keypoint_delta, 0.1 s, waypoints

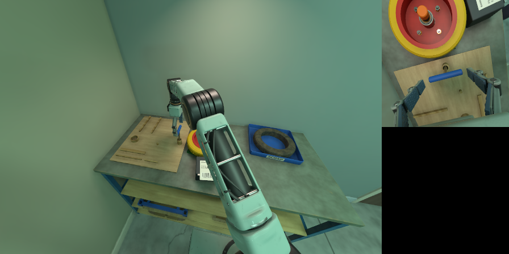R -79 534 608, 0 100 1, -20 1 -98, 120. Base. Camera 1593, 0 65 76, 100 0 0

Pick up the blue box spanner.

R499519499500499501501500501 B499500500
